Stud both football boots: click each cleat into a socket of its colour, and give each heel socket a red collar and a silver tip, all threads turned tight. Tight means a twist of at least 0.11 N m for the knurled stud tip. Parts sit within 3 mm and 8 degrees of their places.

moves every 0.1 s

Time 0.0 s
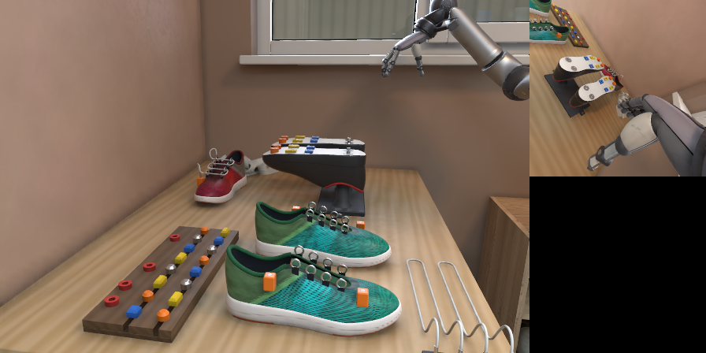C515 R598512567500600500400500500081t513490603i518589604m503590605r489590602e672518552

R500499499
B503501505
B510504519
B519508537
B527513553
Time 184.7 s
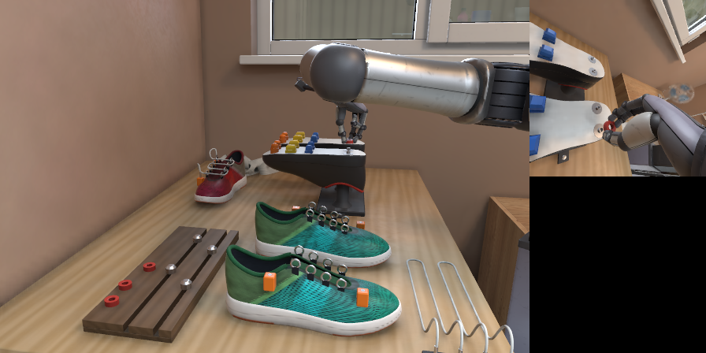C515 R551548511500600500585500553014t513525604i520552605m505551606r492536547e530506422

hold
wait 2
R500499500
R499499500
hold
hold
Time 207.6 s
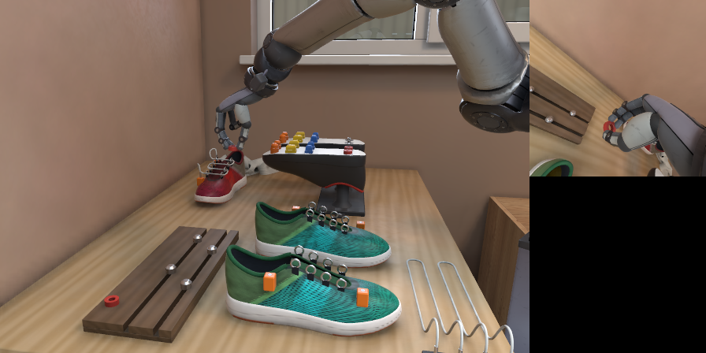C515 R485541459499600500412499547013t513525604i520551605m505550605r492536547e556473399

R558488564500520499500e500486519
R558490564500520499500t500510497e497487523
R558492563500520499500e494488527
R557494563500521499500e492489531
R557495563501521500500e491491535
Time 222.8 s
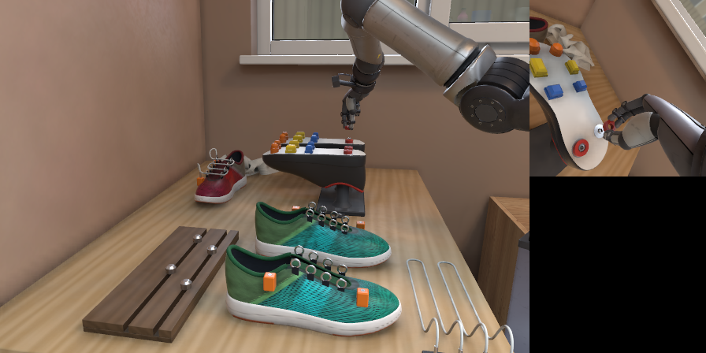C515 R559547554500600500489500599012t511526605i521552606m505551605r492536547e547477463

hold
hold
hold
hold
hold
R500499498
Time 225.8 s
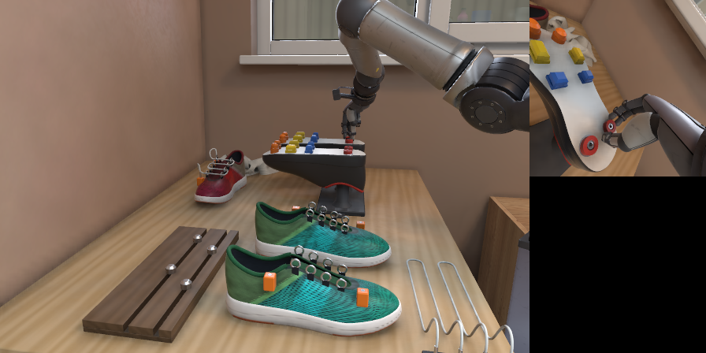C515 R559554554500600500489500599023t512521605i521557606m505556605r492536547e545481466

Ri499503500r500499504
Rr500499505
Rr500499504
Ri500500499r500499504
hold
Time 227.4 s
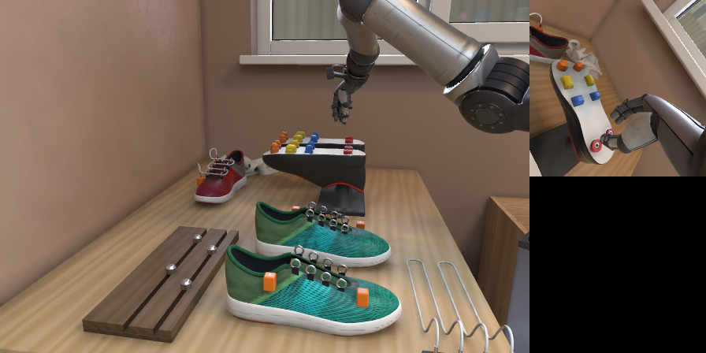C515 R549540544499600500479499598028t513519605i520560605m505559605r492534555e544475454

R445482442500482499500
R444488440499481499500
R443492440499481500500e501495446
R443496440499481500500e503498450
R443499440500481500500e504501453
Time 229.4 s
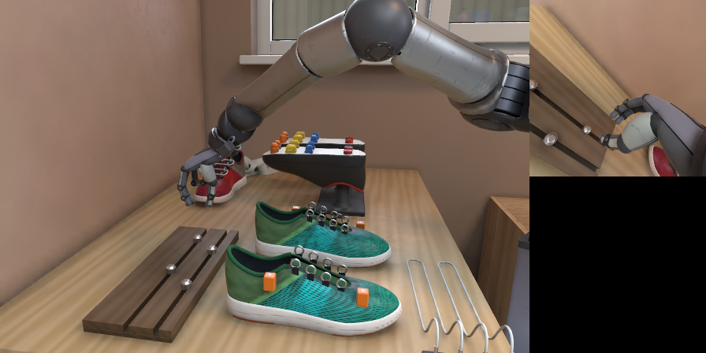C515 R468571456500600500405500530028t513519605i520559605m505559605r492534555e539490407

R494538493
R498525497
R500512499500499500500
hold
hold
hold
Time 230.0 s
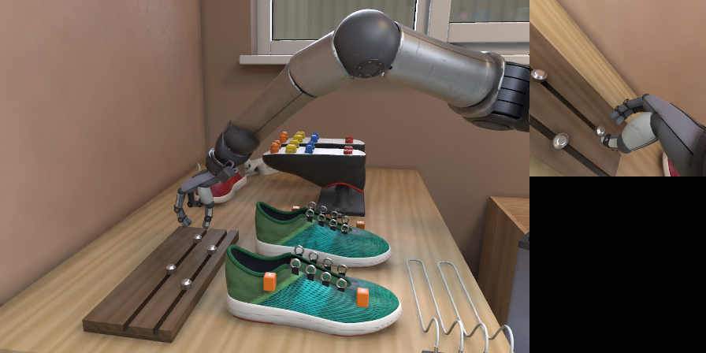C515 R466579455500600500404500527028t513519605i520559605m505559605r492534555e536496409

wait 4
R502506500
R502512500
R502517500
R502517500
R502513500
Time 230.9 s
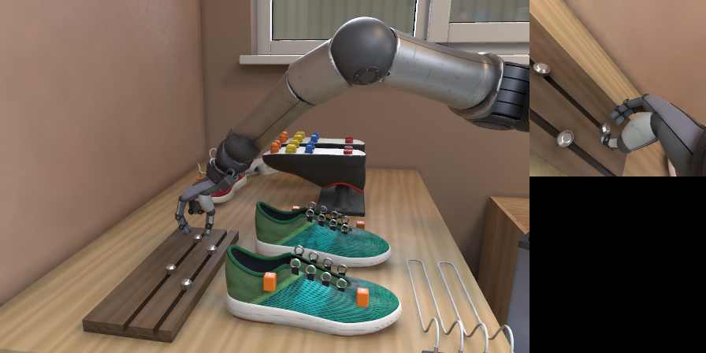C515 R467584455500600500404500527028t513519605i520559605m505559605r492534555e535499409

R502509500t500505500i500497500m500496500
R501505500t500506500i500496500m500495500
Rt500506500i500496500m500495500
Rt500506500i500496501m500495500
R501500500t500506500i500496500m500495500
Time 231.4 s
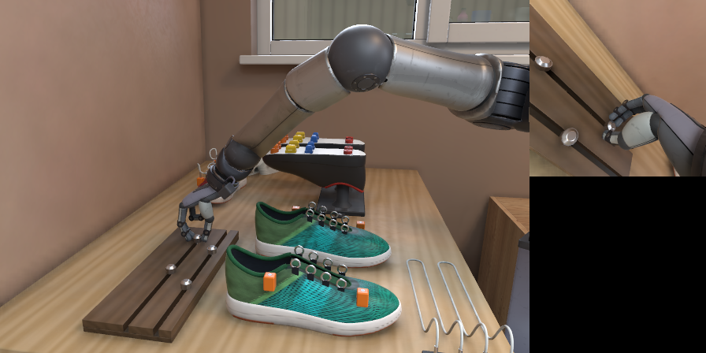C515 R467587455500600500404500527016t513526605i520555605m505553605r492534555e535501409

Rt500506500i500494500m500494500
Rt500501499i500494499m500500499
R501500500t500506498i499498499m500498498
Rt500511497i499498499m500496498r500500499
R501496500t501515496i499496499m500494498r500500497
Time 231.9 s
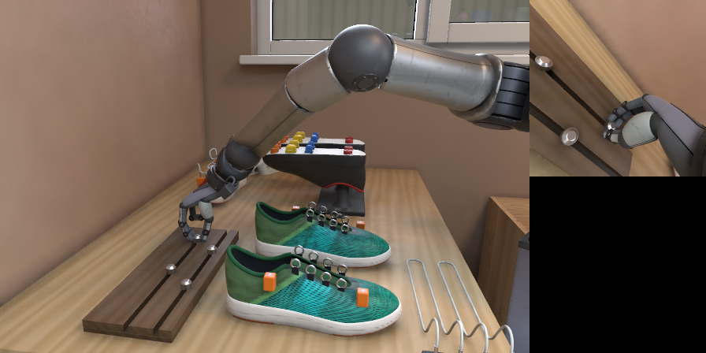C515 R467587455500600500404500527013t513527605i520552605m505552605r492534555e535501409

R501490500t501513496e502497497
R501482500500499501500i499494498r500500498
R503475500500498501500r500500498
R505467502500495500500m499493498r500500498
R508460504500493500500
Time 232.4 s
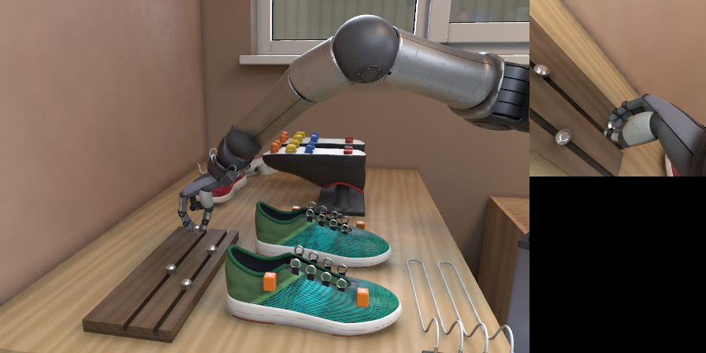C515 R467581455500600500403500526011t513529605i520552606m506552606r492534551e536497408

R514451508500489500500r500500498
R522442513500485500500
R533436520500482500500e517457511
R543436526500479500500t501512496m500493497r500501498e519457516
R552441531500479500500t501513496i499494498e519459521
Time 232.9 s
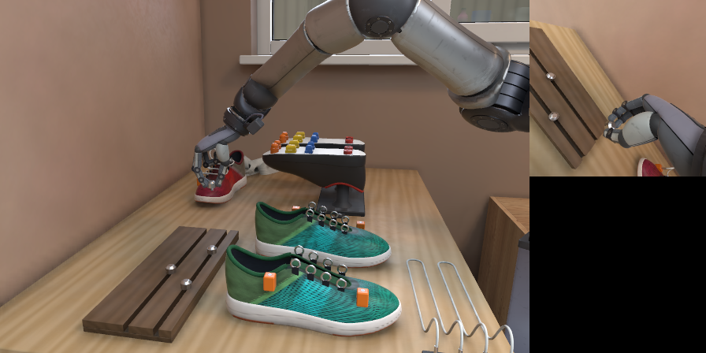C515 R474560460500600500400500508011t513529605i520552605m505551606r492534549e542481411

R558448536500478500500e519461527
R564456539500478499500r500501499e518465533
R568464542500478499500e517470538
R571471543499478499500e516474542
R572478544499478499500e515479547
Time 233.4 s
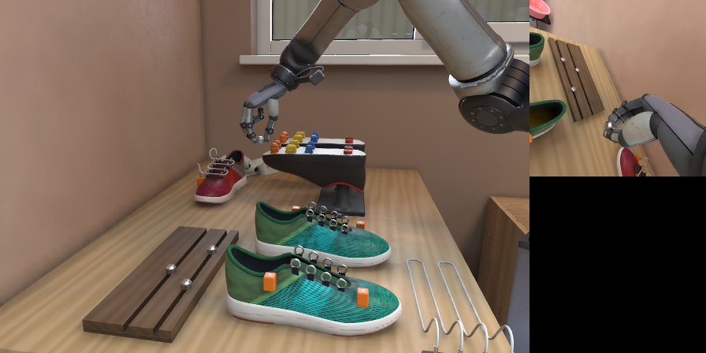C515 R498540476499600501403500477011t513529605i521552605m505551606r492536547e550466424

R573484545500478499500e514484550
R574490546500478499500e513489553
R574496546500478499500e510497555
R574502546500478499500e502508556
R569509543500479499500e501514555
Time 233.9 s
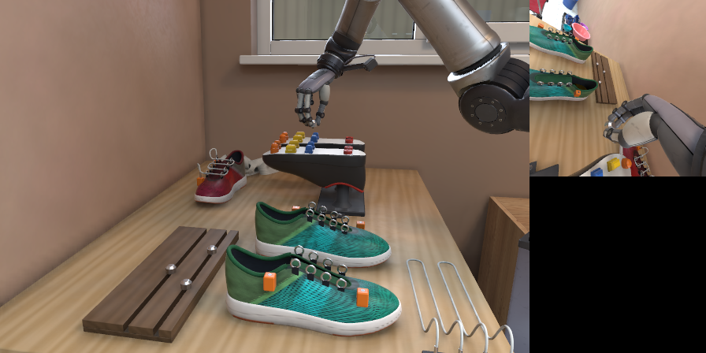C515 R530535498499600500416499445011t513529605i521552605m505551606r492536547e554462446

R562515538501482499500e503516552
R550521530501486499500e502517545
R536525521501491500500e496521535
R523523513e491521523
R511515506500498499500
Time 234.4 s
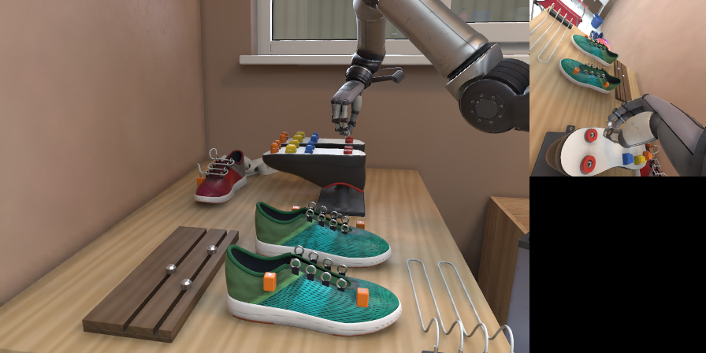C515 R549542510499600500428499431011t513529605i521552605m505551606r492536547e553469463

hold
R501501499
hold
hold
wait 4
R499500499
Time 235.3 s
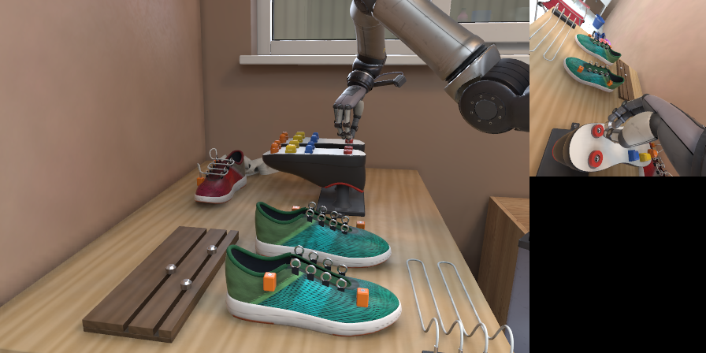C515 R551545511500600500428500430011t513529605i521552605m505551606r492536547e552471464

hold
hold
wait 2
R501504499
R502509499
R502512499e497507505
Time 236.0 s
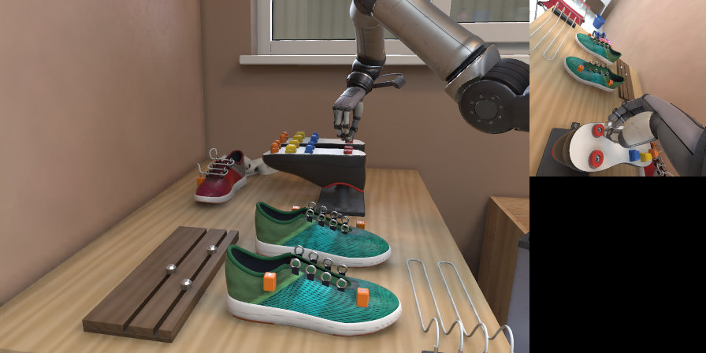C515 R551547511500600500428500430011t513529605i521552605m505551606r492536547e552472465

R501512499e494509504
R501510499e492511503
R500509498e492510502
R501506498e494508501
hold
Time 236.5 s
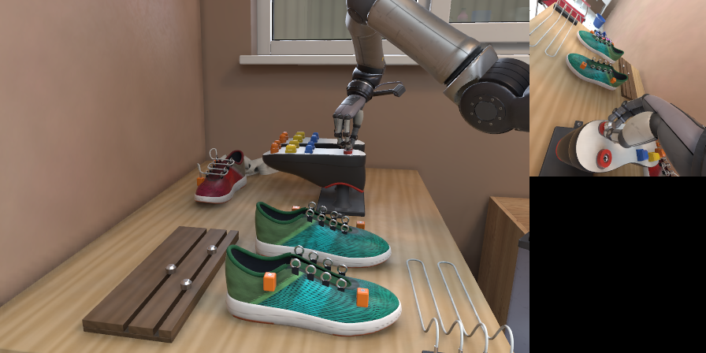C515 R551551511500600500428500430011t513528605i521552605m505551606r492536547e550475466

hold
hold
R500500498500506500500
R500500498500514500500
R500500498501532500500
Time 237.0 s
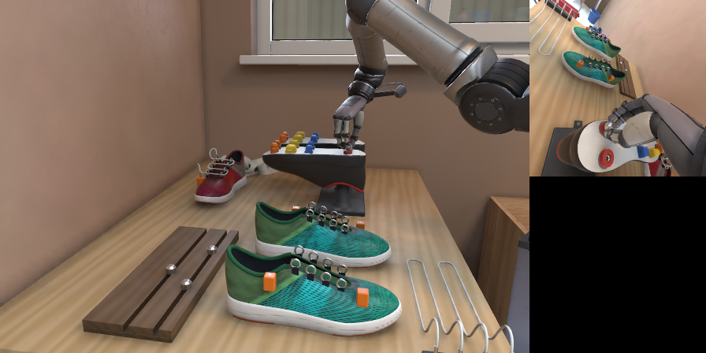C515 R551551511500600500422500437011t512528605i520551605m505551606r492536547e549475465

R500500498501550500500e496491480
R500500497501563500500
R500500497500569500500
R500500498500570501500e489492456
R500500498500570501500t503513496m500493497
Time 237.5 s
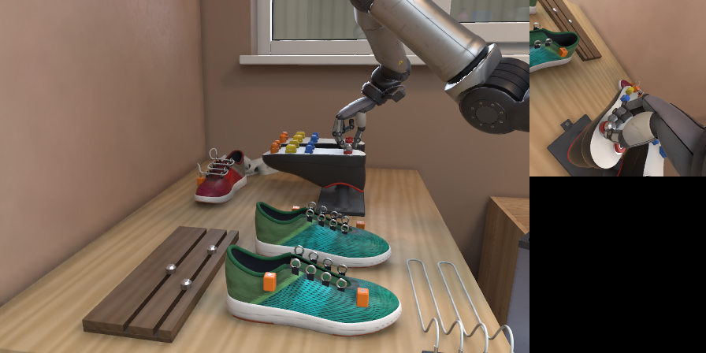C515 R551551511500600500402500520010t512528605i520551605m505551606r492536547e547471454

R500500498500570500500
R499500498500570500500
R499500498500570500500
R499500498500569500500e499502446
R499500498500561500500e507495461
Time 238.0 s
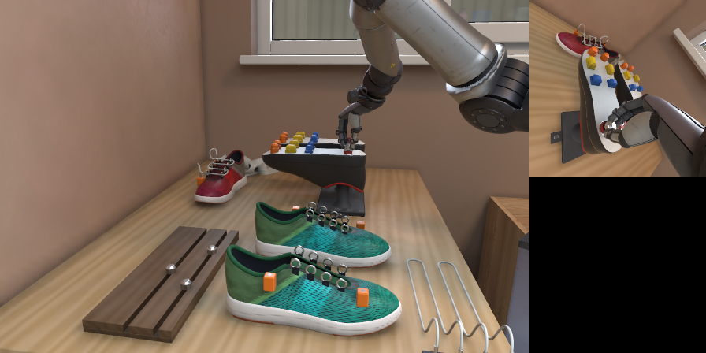C515 R551551511500600499455501589011t512528605i521551605m505551606r492536547e544472430

R499499498501552500500
R498499499502544500500t503512496i498493498
R498499499501543500500
R498499500501547499500
R499500500500552499500e464585485
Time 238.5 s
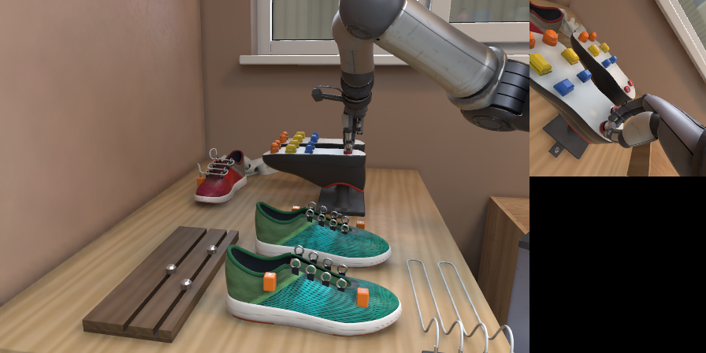C515 R551551510499600500529501596011t512529605i520552605m505552606r492536547e539483417

R499500500500559499500
R499500500500565500500
R500500500500569500500
R500499500500567499500e488535542
R500499500500549499500
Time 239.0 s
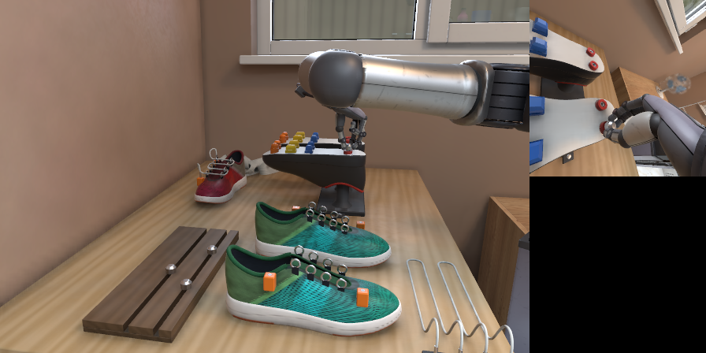C515 R550551511500600500593500537011t513528605i520552605m505551606r492536547e529508423

R500499499500528499500
R500499499
hold
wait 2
R500498499
R500496499
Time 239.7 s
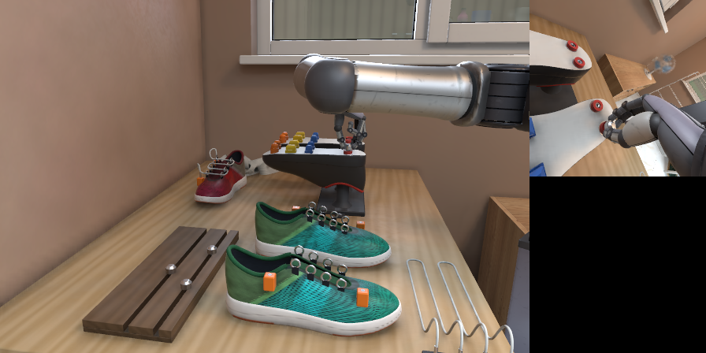C515 R550551511500600500598500522011t513528605i520552605m505551605r492536547e528511429

hold
hold
hold
R501498499500499500500t501506498i499497499m500496498
R502499499500498500500t500499500i500499500m500499500
R502499499500495500500t500499500i500501500m500501500
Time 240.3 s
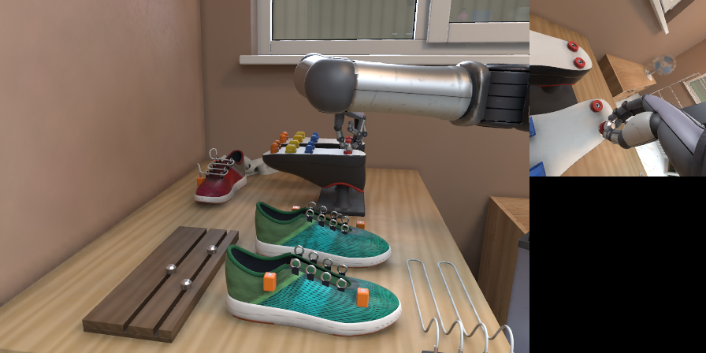C515 R551551511500600500597500523013t513527605i520553606m505552606r492536547e528511428

R502499499500490500500t500498500i500503500m500503500
R501500499500472501500t500497500i500504500m500504500
R501500499500453501500t500493500i500506500m500506500r500499502
R500500499500438500500t500495500i500503500r500499504e511469462
R501498499501433500500r500498505
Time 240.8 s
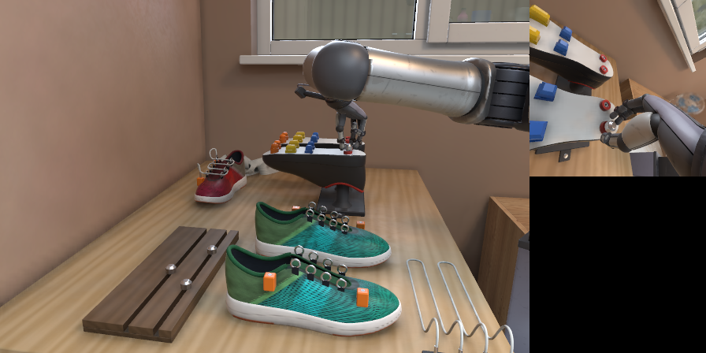C515 R550551511499600499572501570025t513520605i520558606m505558606r492535550e530505420

R501498499501437499500r500499505
R502498500501443499500r500500504e529423502
R502499500501449499500m500499500r500500503
R502499500501454499500e548417532
R503500499501458499500e541438533
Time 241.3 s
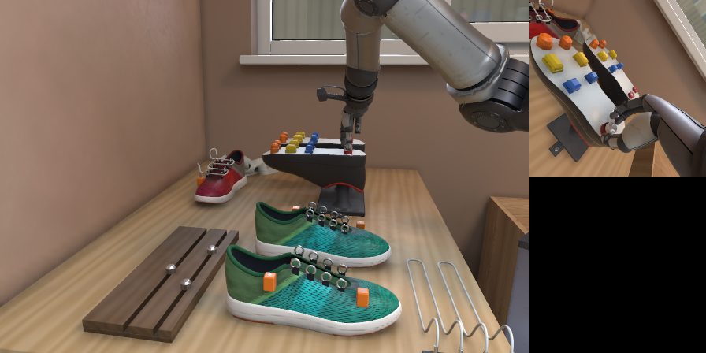C515 R550551511499600499508501600026t513520605i520558606m505558606r492534555e543475421

R504500499500461499500e519472525
R502500499501457499500e499498522
R499499500501447500500
R499498501502437500500
R500498501501431501500
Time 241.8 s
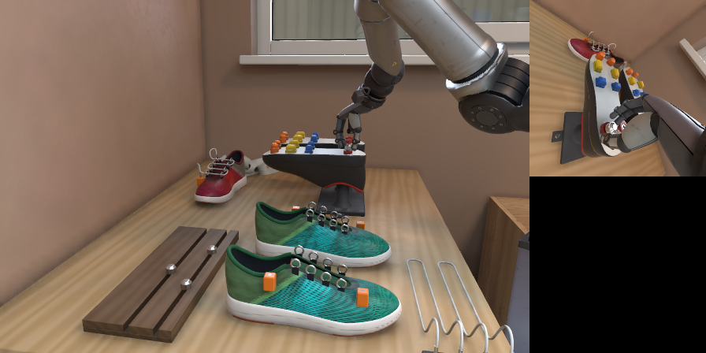C515 R550551511500600499437501578026t513520605i520558606m505558606r492534555e547468433

R502498501501429501500
R501499500501429501500
R501499499501429500500e504514552
R500500498500429500500e498521546
R500500498500429500500t500507500i500494500m500494500e494527539
